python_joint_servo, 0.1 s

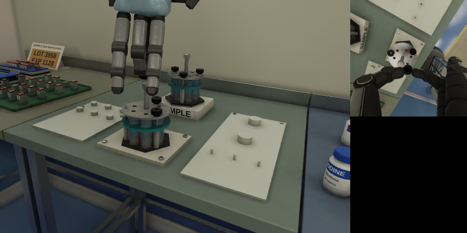R joints 15 70 -26 125 115 27 28, 391 -291 174, 0 0 -100, -99 -16 0, 15, tips 0 -22 158, 30 105 172, 0 17 161, -30 96 176. Torso joints 955. Camera -119 -462 295, 91 18 -37, 21 -98 4
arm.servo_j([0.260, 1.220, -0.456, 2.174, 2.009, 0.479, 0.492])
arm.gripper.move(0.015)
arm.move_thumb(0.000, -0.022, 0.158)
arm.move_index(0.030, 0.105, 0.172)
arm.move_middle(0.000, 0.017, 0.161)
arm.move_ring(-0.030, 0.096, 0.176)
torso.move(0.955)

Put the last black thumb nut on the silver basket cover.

arm.servo_j([0.182, 1.229, -0.481, 2.202, 2.038, 0.514, 0.368])
arm.gripper.move(0.000)
arm.move_thumb(0.000, -0.015, 0.155)
arm.move_index(0.030, 0.108, 0.169)
arm.move_middle(0.000, 0.007, 0.156)
